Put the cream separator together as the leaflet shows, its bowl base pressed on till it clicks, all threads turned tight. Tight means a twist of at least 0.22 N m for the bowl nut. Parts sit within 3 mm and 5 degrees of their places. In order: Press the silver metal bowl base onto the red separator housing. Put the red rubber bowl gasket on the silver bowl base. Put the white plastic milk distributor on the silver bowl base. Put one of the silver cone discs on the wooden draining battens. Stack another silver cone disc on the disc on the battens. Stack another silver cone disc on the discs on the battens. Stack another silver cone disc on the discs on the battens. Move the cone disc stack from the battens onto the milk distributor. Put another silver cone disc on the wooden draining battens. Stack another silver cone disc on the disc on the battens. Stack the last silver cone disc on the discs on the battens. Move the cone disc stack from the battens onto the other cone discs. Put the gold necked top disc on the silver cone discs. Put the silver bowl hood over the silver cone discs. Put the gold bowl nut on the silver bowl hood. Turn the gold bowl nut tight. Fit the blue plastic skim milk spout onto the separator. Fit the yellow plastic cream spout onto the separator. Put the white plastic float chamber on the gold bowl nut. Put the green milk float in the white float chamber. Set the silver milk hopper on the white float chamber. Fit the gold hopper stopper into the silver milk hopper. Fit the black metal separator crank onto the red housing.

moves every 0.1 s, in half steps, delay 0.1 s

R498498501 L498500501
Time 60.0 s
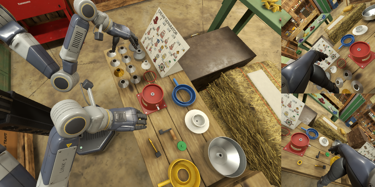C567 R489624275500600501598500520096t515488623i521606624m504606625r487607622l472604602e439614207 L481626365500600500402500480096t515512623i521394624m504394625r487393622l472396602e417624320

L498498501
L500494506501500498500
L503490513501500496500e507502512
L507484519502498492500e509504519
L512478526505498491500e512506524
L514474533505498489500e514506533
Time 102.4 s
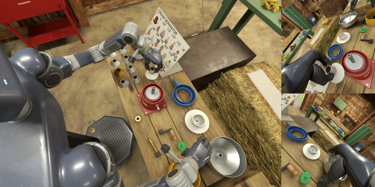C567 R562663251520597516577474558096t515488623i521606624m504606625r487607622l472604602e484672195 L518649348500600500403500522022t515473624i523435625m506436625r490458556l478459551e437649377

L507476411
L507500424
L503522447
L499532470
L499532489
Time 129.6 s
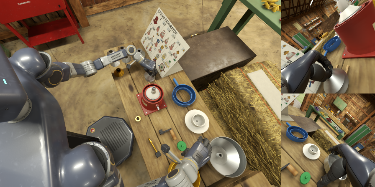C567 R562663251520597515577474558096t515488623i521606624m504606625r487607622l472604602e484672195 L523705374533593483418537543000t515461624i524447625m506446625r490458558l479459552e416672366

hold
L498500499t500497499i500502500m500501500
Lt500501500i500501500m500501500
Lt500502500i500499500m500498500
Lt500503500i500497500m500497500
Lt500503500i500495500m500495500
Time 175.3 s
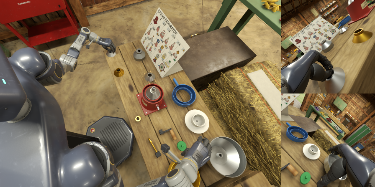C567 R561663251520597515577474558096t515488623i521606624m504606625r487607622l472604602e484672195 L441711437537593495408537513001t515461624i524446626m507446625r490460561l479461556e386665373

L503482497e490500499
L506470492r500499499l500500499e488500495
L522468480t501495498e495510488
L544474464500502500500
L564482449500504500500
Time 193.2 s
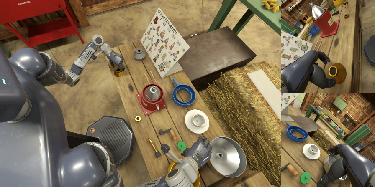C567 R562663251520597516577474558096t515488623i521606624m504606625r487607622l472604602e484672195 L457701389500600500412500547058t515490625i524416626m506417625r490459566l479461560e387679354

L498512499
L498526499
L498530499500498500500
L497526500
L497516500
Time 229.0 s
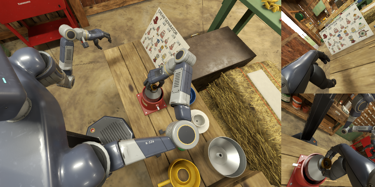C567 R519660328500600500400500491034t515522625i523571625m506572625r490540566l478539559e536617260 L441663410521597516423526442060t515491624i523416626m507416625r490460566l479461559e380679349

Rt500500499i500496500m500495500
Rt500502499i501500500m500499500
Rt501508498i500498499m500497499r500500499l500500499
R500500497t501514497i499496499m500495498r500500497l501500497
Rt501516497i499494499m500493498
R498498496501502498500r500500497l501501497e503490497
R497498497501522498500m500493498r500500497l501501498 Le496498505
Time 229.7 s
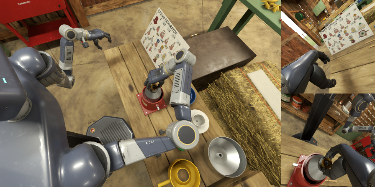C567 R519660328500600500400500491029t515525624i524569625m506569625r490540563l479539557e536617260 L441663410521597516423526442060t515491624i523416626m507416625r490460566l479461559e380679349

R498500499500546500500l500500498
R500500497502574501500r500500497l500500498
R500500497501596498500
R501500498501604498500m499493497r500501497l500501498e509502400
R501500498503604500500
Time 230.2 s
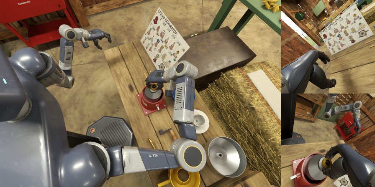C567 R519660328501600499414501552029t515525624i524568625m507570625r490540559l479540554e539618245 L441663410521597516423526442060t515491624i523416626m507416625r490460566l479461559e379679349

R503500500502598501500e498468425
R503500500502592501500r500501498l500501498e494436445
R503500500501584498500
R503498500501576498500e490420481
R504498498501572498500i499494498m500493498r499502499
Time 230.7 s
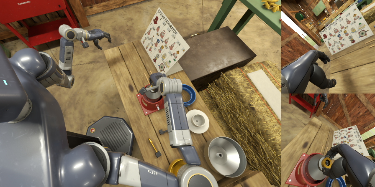C567 R519660328500600500484500599029t516525624i524569625m506570625r490541556l478541551e539606227 L441663410521597516423526442060t515491624i523416626m507416625r490460566l479461559e379680350

R504500498501572498500e497470513
R503500497500574500500e508524525
R504498498500578500500e513544540
R504498498501586498500
R504498498501596498500
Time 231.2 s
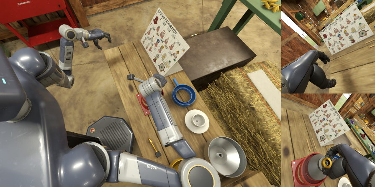C567 R519660328499600500553501585029t516525625i524569625m506569625r490543556l478542551e539602231 L441663410521597516423526442060t515491624i523416626m507416625r490460566l479461559e379679350

R504498498498602499500
R504498498498606499500e481476612
R504498498498606499500e471470609
R504498495498606499500e459456601
R504498495500592497500m500496499e460456578
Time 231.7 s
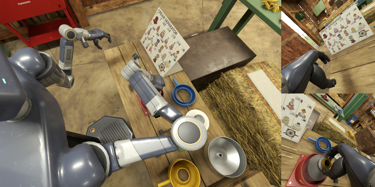C567 R519660328499600501600501505028t514524625i524568625m506568625r490543556l478542551e535598258 L441663410521597516423526442060t515491624i523416626m507416625r490460566l479461559e379679350

R504496495500570497500t502514497m500497499e466464552
R504496495498542499500t501506499i500498500m500498500
Rt501500500i500501500m500500499e490490512
R502498494499504502500t501499500i500502500m500502500
Rt501498500i500504500m500504500
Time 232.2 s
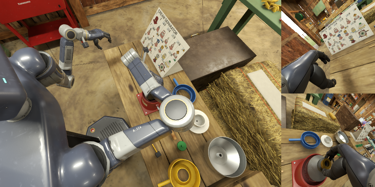C567 R520660328501600500592500461031t513521625i524568625m506567624r490543556l478542551e528591271 L441663410521597516423526442060t515491624i523416626m507416625r490460566l479461559e379679350

hold
Rt501499500i500501500
Rm500501500
R500498497t501500499
R500498497500484500500
R500500497500462500500
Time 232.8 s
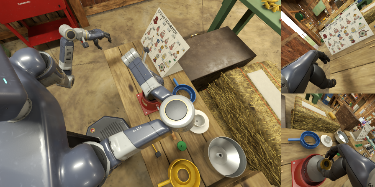C567 R520660328500600500593500462037t514519625i524571625m506572625r490543556l478542551e528591271 L441663410521597516423526442060t515491624i523416626m507416625r490460566l479461559e379679350

R500500497500434500500e516482453
R500500497500410500500
R500500497500398500500t499501501e536512405
R500498497500394500500t500500501i500501500r500499501l500499501
R498500499502394501500m500501500r500499502
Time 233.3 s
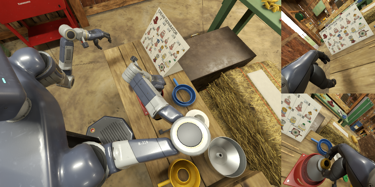C567 R520660328500600499593500537037t514519625i524570625m506572625r490543556l478541551e533589255 L441663410521596516423526442060t515491624i523416626m507416625r490460566l479461559e379679349

R498500499500398503500t501501499i500502500r500498506l501498505e515524392
R498498499500406500500t500501499r500499504l501499504
R498498499502416501500i500501501
R498498499502422501500m500501500r500498503l500500502e503536450
R500498500502426501500i500501500r500498503
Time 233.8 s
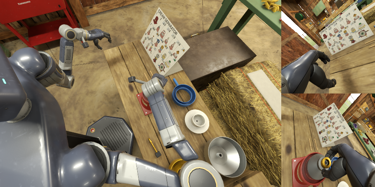C567 R520660328500600499530501595038t515520624i524573625m506573625r490541561l478540555e537596230 L441663410521597516423526442060t515491624i523416626m507416625r490460566l479461559e379679349

R500500500502428501500r500499503l500500502
R498500499502426501500r500500502e507554498
R498500499500420500500l501500502
R498500499500414500500r500501501e509554539
R497500497500408500500r500501501
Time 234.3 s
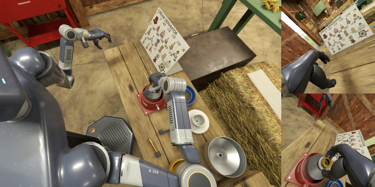C567 R520660328500600500458500591039t515520624i524574625m506574625r490539565l479539558e539610227 L441663410521597516423526442060t515491624i523416626m507416625r490460566l479461559e379679349

R498498499500400500500r500501501l500500501e502530578
R497500500498396499500
R496500499498394499500e490498604
R497498497498406499500
R500496497500428500500
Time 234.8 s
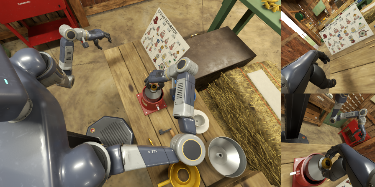C567 R519660328500600500402499519039t515520624i524574625m506574625r490540566l479539559e539617249 L441663410521597516423526442060t515491624i523416626m507416625r490460566l479461559e379680350

R500498497498454499500
R500500497500480497500
hold
hold
R500498497
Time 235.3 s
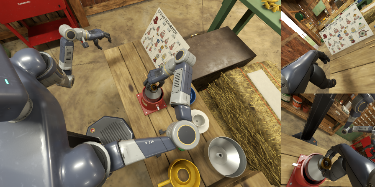C567 R519660328500600500400500490039t515520624i524574625m506574625r490540566l479539559e536616260 L441663410521597516423526442060t515491624i523416626m507416625r490460566l479461559e379680350

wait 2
Rt500504500i500496500m500496500
hold
Rm500496500
Rt500503500i500496500m500496500
Rt500499500m500501500
Ri500499500m500501500
Rt501505499i499499500m500498499
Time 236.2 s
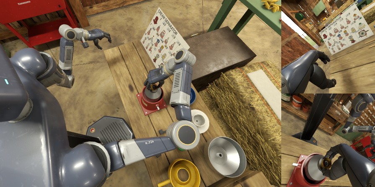C567 R519659328500600500400500491032t515523624i524569625m506570625r490540566l479539559e536616260 L441663410521597516423526442060t515491624i523416626m507416625r490460566l479461559e379680350

Rt501510498i499497499m500495498r500500497l500500497
R500500497500512500500t501506499i499498499m500496499l501500497e503494490
R498500499500532500500t501506499i499497499r500500497
R500500497500560500500t501507499i499496499m500496499r500500497l501501498
R500500497500586500500t501508498l501500498e515512418
R501500498503600500500t500509498m500495499r500500497l500500498e512500403 Le503496497
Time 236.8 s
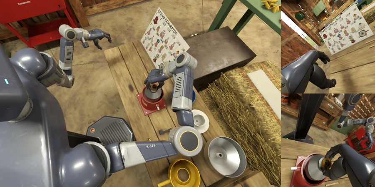C567 R519660328500600500401500516030t515524624i524569625m506569625r490540562l479540556e538616253 L441663410521597516423526442060t515491624i523416626m507416625r490460566l479461559e379680350

R501500498503606500500t501510498i499495499r500500497l500500498
R501498498503602500500t500511498i499494499m500494499l500500498e500476416
R503498500503594500500t501511498i499493499m500493498r500501497l500501498
R503498500503588500500l500501498e491424455
R503500500500580500500
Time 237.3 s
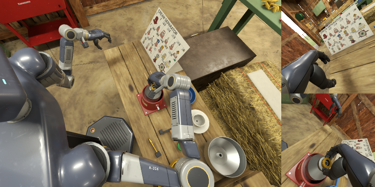C567 R519660328500600500455500589029t515525624i524569625m506569625r490540558l479540553e539611229 L441663410521597516423526442060t515491624i523416626m507416625r490460566l479461559e379679350

R503500497500574500500t500512497r500501499l500501499e488432495
R503498497501572498500e495472506
R503498497501574498500e504514520
R503498497500576500500t499512497r499501499
R504498498500580500500
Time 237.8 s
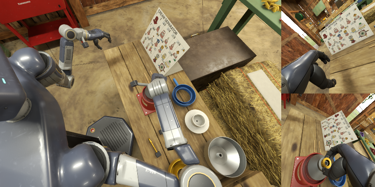C567 R519660328500600500525500597029t516525624i524569625m506569625r490542557l478542551e538599228 L441663410521597516423526442060t515491624i523416626m507416625r490460566l479461559e379679350

R504498498501590498500
R503498497501600498500
R505498497500604500500e484488612
R505498497498606499500
R504496495498608499500e470498606
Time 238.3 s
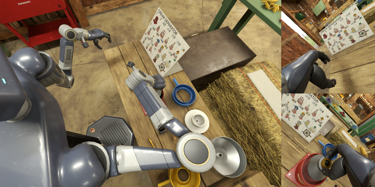C567 R519660328499600501590501543029t515524624i524568625m506568625r490542556l478542551e537596250 L441663410521597516423526442060t515491624i523416626m507416625r490460566l479461559e379679350

R502498494498602499500i500496499m500497499r500501500e462478591
R502498494498580499500e461464567
R502496494498554499500t501510498i500498499m500498499e473476540
R502496494500528500500t501502500i499500500m500499500r500499500
Rt501499500i499501500m500501500
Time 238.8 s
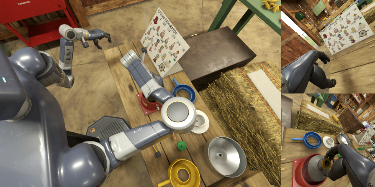C567 R519660328500600500594500465029t513523624i524567625m506567625r490543556l478542551e528591270 L441663410521597516423526442060t515491624i523416626m507416625r490460566l479461559e379679350

Rt501498500i500503500m500502500
Rt501498500i500504500m500504500
Ri500503500
hold
hold
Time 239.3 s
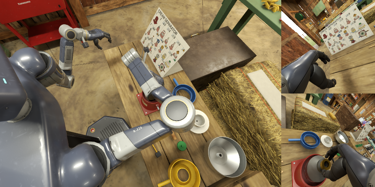C567 R520659328500600500592500461037t514518624i524571625m506571625r490542556l478542551e528591271 L441663410521597516423526442060t515491624i523416626m507416625r490460566l479461559e379679350

R498500496500494500500
R500500497500474500500
R500500497500448500500t500502500i500502500m500501500r500499502l500499502e511486465
R500498497500422500500t501502500m500502500r500499504l501498503
R500498497499404502500l500499502e526486417
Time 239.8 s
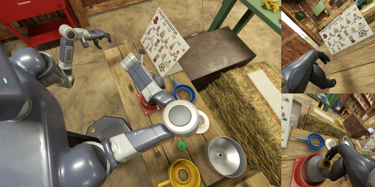C567 R520660328500600500599500489038t514519624i524572625m506572625r490541557l478541552e530590267 L441663410521597516423526442060t515491624i523416626m507416625r490460566l479461559e379679350

R500500497499396502500l500500502e525490403
R500500497500394500500r500500502l500500502e528514390
R497500497502396501500e528546387
R498498499502400501500r500500502
R500498497502410501500r500500502l500500502
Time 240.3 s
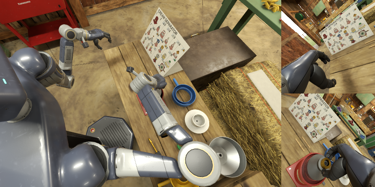C567 R520660328500600499565501576038t515520624i524573625m506573625r490541561l478540556e537592241 L441663410521597516423526442060t515491624i523416626m507416625r490460566l479461559e379679350

R498498499502420501500r500499503
R500498500502426501500r500500502e503536463
R500498500502428501500r500500502l501500502
R500500500502426501500r500500502e506550490
R498500499500424500500
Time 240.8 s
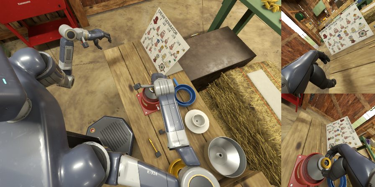C567 R520660328500600500495500600038t515520624i524573625m506573625r490540565l478540558e538603226 L441663410521597516423526442060t515491624i523416626m507416625r490460566l479461559e379679350

R498500499500418500500l500499501e509560529
R498500499500412500500
R498500499500404500500e504536566
R497500497500396500500 Le499502507
R496496499501394498500
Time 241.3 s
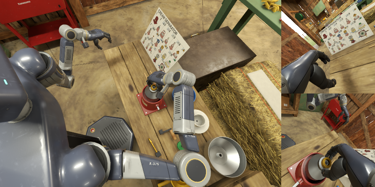C567 R520660328499600500423500563038t515520624i524573625m506573625r490540566l478539560e540616236 L441663410521597516423526442060t515491624i523416626m507416625r490460566l479461559e379680350

R497498497500398497500
R498500496498416499500e483492588
R500498497498440499500
R500498497498468499500
R500500497
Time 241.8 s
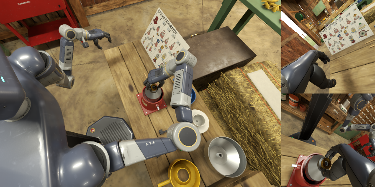C567 R519659328499600501400499492038t515520624i524573625m506573625r490540566l478539560e537616258 L441663410521597516423526442060t515491624i523416626m507416625r490460566l479461559e379679349

hold
hold
R500500497
R500502497t500504500i500497500m500497500
R500502497501500498500t500505500i500496500m500496500
Rt500505500
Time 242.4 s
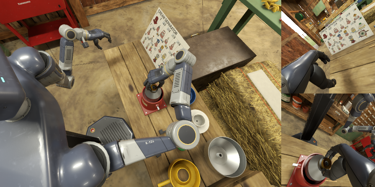C567 R519660328500600500400500491035t515522624i524572625m506572625r490540566l478539560e536616260 L441663410521597516423526442060t515491624i523416626m507416625r490460566l479461559e379679349

Rt500499500i500496500m500496500
Rt500502499i500500501m500499500
Rt501508498i500498499m500497499r500500499l501500499
Rt501515497i499496499m500496498r500500497l501500497
Rt501515497i499494498m500494498
R498500499500504500500r500500497l501500497
R498500499500522500500i499493499m499493498r500500497l501501498
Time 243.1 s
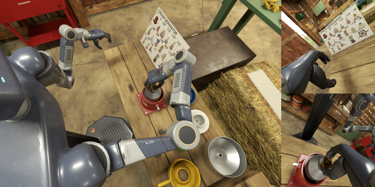C567 R520660328500600500400500491029t515525624i524570625m507570625r490540564l479539557e536616260 L441663410521597516423526442060t515491624i523416626m507416625r490460566l479461559e379679349

R498500499500546500500l501501498e512500458
R498500499500574500500r500500497l500500498 Le497502510
R501500498500594500500
R501500498503604500500r500501497l500500498
R501500498503606500500e502492408
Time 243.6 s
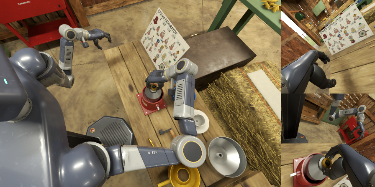C567 R519660328500600499409501542029t515525624i524569625m506569625r490540560l479540554e539616245 L441663410521597516423526442060t515491624i523416626m507416625r490460566l479461559e379679350

R501500498503598500500
R503498500503592500500i499493498r500501498l500501499e494436440
R503498500502584501500
R503498500500574500500e488414487
R503498500501570498500t500513497r499501499l500501499e489432504
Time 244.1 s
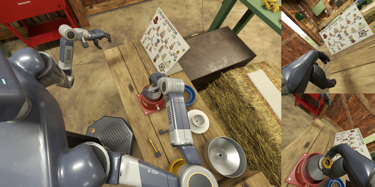C567 R519660328500600500477500597029t515525624i524569625m506569625r490541557l479541552e538605226 L441663410521597516423526442060t515491624i523416626m507416625r490460566l479461559e379679350

R501498498501570498500t500512498i499494499m500495499e497478513
R501500498500574500500t500514497i499493499r499502499e508520525
R504498498500576500500e508522543
R504498498501584498500i499493498m500494498
R504498498501596498500t500513497e496480588
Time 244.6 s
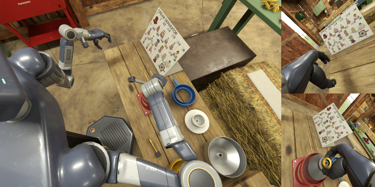C567 R519660328499600500544501590029t515525624i524569626m506569625r490543556l478542551e538600231 L441663410521597516423526442060t515491624i523416626m507416625r490460566l479461559e379679350

R504498498501602498500
R504498498498606499500e482488614
R504498498498608499500
R504498495498606499500e464480601
R504498495498592499500t501516496i499496499m500497499e457458582
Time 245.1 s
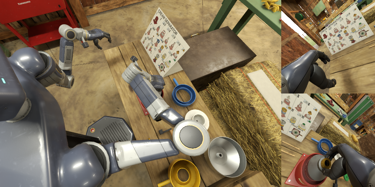C567 R519660328499600501599501516029t514523625i524567625m506568625r490543556l478542551e535597258 L441663410521597516423526442060t515491624i523416626m507416625r490460566l479461559e379679350

R504496495498572499500t502515496i499497499e466474558
R502496494500544500500t501507499i500499500m500498500
R502498494500518500500t501500500i501500500m500499500
Rt501498500i500502500m500501500
R501498496t501498500i500503500m500503500
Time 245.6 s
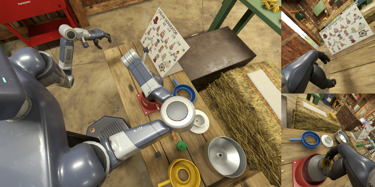C567 R520660328500600501592500462031t513521625i524567625m506568625r490543556l478542551e529593271 L441663410521597516423526442060t515491624i523416626m507416625r490460566l479461559e379679350

Rt501499500m500504500
hold
hold
hold
R500500497500486500500
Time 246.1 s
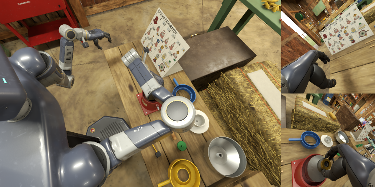C567 R520660328500600500592500462037t513518625i524570625m506572625r490543556l478542551e529593271 L441663410521597516423526442060t515491624i523416626m507416625r490460566l479461559e379679350

R500500497500466500500
R500498497500438500500e513480456
R500498497500412500500
R500500497500398500500i500501500m500501500r500498504l501498502e525486409
R500500497499394502500
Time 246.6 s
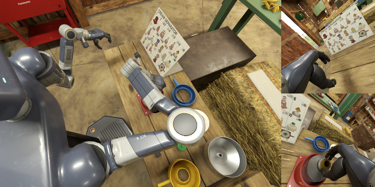C567 R520660328500600500599500516037t514519625i524570625m506572625r490543556l478542551e532590261 L441663410521597516423526442060t515491624i523416626m507416625r490460566l479461559e379679349

R500500497499396502500e521510392
R498500499502400501500t501501500i500501501r500499504l501499502e523542393
R497498497502408501500i500502500r500499504l500499505
R498498499502418501500i500502500m500501500r500500504
R500500500502422501500i500501500r500501503
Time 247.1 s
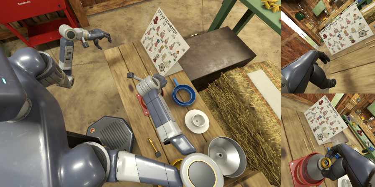C567 R520660328500600499546501589038t514519625i524572625m506573625r490540563l479539556e537595234 L441663410521597516423526442060t515491624i523416626m507416625r490460566l479461559e379679349

R500500500502424501500r500500502l501500502
R498500499502428501500r500500502
R498498499502428501500e505550494
R498500499500422500500r500500501
R498500499500416500500e507554535
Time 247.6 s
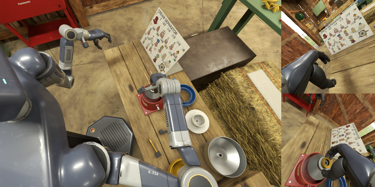C567 R520660328500600500477500597039t515520625i524573625m506573625r490541566l479539559e539607226 L441663410521597516423526442060t515491624i523416626m507416625r490460566l479461559e379679350

R498500499500410500500
R498500499498402499500l500500501e502532578
R497500497498396499500 Le500500503
R497498497500392500500e491502603
R498498499500402500500
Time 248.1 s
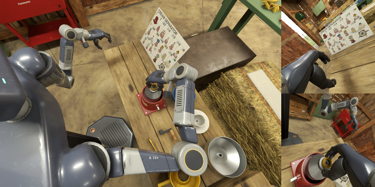C567 R520660328500600500409500541039t515520625i524573625m506574625r490541566l479539560e539618242 L441663410521597516423526442060t515491624i523416626m507416625r490460566l479461559e379679349

R498498499498424499500e484482581
R498498496498448499500
R500498497500474497500
hold
hold
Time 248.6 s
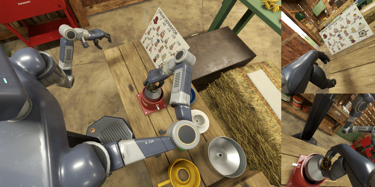C567 R519660328500600500401500490039t515520625i524573625m506574625r490541566l479539560e536616260 L441663410521597516423526442060t515491624i523416626m507416625r490460566l479461559e379679350

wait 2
Rt500506499i500496500m500496500
R498500496
Rt500506500i500495500m500495500
Rt500499500i500495500m500495500
Ri500498500m500501500
